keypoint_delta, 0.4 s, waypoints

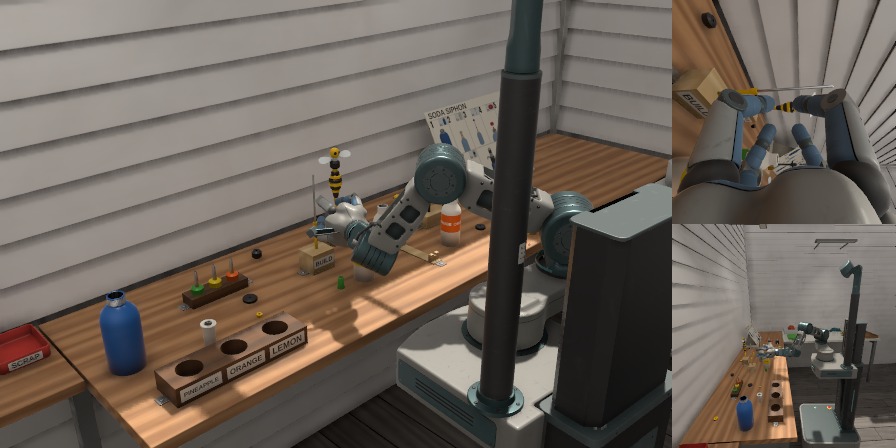R -32 677 1574, -36 8 93, 71 -63 32, 40, tips 0 -30 158, 30 0 157, 0 29 158, -29 0 158. Base. Camera 859, -1 41 91, 100 3 0

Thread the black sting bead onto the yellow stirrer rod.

R554412513496522492517543503t500500500i501500500m500501500r499500500
